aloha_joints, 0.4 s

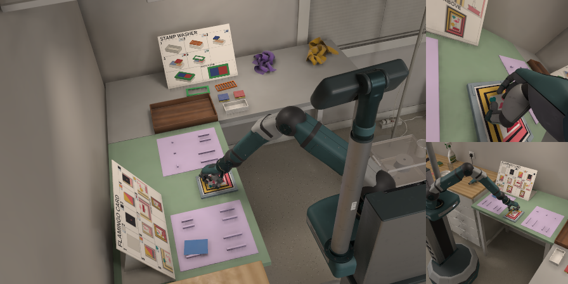R joints -45 55 91 -3 7, 508 471 18, -3 6 -100, 77 64 1, 13, tips 18 28 106, 17 66 107, 6 44 74. Torso joints 670. Base. Camera -705 620 1360, 74 -11 -67, -22 -97 -9
[-0.782, 0.958, 1.581, -0.061, 0.116, 0.13, 0.018, 0.028, 0.106, 0.017, 0.066, 0.107, 0.006, 0.044, 0.074, 0.670, 0.000, 0.000, 0.000]

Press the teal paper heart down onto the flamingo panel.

[-0.783, 0.970, 1.575, -0.066, 0.116, 0.14, 0.018, 0.027, 0.106, 0.018, 0.067, 0.107, 0.006, 0.044, 0.075, 0.670, 0.000, 0.000, 0.000]
